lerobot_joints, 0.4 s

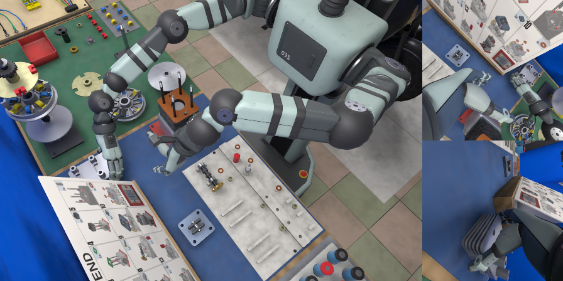R joints 92 16 31 36 -15 -40 -105, 718 -170 24, 50 -3 -87, 5 100 0, 81, tips 13 -19 99, 18 97 100, 3 98 101, -10 98 98. L joints 114 13 76 70 58 -18 65, 620 -28 214, 22 -85 -47, -27 -52 81, 81, tips 13 10 103, 18 -89 104, 3 -90 105, -10 -91 102. Torso joints 717. Base. Camera 744 301 880, -34 -35 -88, -76 65 4
{"right_j1.pos": 92.3, "right_j2.pos": 16.2, "right_j3.pos": 31.1, "right_j4.pos": 35.9, "right_j5.pos": -15.5, "right_j6.pos": -39.8, "right_j7.pos": -105.2, "right_grip.pos": 100, "right_thumb_x.pos": 12.7, "right_thumb_y.pos": -18.9, "right_thumb_z.pos": 99.0, "right_index_x.pos": 17.5, "right_index_y.pos": 97.1, "right_index_z.pos": 99.6, "right_middle_x.pos": 3.5, "right_middle_y.pos": 98.1, "right_middle_z.pos": 100.8, "right_ring_x.pos": -10.2, "right_ring_y.pos": 97.8, "right_ring_z.pos": 97.8, "left_j1.pos": 113.7, "left_j2.pos": 12.8, "left_j3.pos": 75.6, "left_j4.pos": 69.6, "left_j5.pos": 58.3, "left_j6.pos": -17.9, "left_j7.pos": 64.7, "left_grip.pos": 100, "left_thumb_x.pos": 12.9, "left_thumb_y.pos": 10.2, "left_thumb_z.pos": 103.2, "left_index_x.pos": 17.6, "left_index_y.pos": -89.0, "left_index_z.pos": 104.3, "left_middle_x.pos": 3.2, "left_middle_y.pos": -89.6, "left_middle_z.pos": 105.1, "left_ring_x.pos": -10.3, "left_ring_y.pos": -90.5, "left_ring_z.pos": 101.8, "t1.pos": 717.4, "forward.pos": 0.0, "left.pos": 0.0, "turn_left.pos": 0.0}

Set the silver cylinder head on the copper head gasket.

{"right_j1.pos": 92.9, "right_j2.pos": 16.6, "right_j3.pos": 30.7, "right_j4.pos": 37.2, "right_j5.pos": -15.6, "right_j6.pos": -39.1, "right_j7.pos": -105.2, "right_grip.pos": 100, "right_thumb_x.pos": 12.9, "right_thumb_y.pos": -19.2, "right_thumb_z.pos": 98.2, "right_index_x.pos": 17.5, "right_index_y.pos": 96.6, "right_index_z.pos": 99.4, "right_middle_x.pos": 3.5, "right_middle_y.pos": 98.5, "right_middle_z.pos": 100.8, "right_ring_x.pos": -10.2, "right_ring_y.pos": 97.8, "right_ring_z.pos": 97.8, "left_j1.pos": 113.7, "left_j2.pos": 12.8, "left_j3.pos": 75.5, "left_j4.pos": 69.6, "left_j5.pos": 58.3, "left_j6.pos": -17.9, "left_j7.pos": 64.7, "left_grip.pos": 100, "left_thumb_x.pos": 13.0, "left_thumb_y.pos": 9.5, "left_thumb_z.pos": 102.8, "left_index_x.pos": 18.0, "left_index_y.pos": -89.1, "left_index_z.pos": 104.3, "left_middle_x.pos": 3.2, "left_middle_y.pos": -89.7, "left_middle_z.pos": 105.0, "left_ring_x.pos": -10.4, "left_ring_y.pos": -90.3, "left_ring_z.pos": 101.9, "t1.pos": 717.4, "forward.pos": 0.0, "left.pos": -0.1, "turn_left.pos": 0.0}
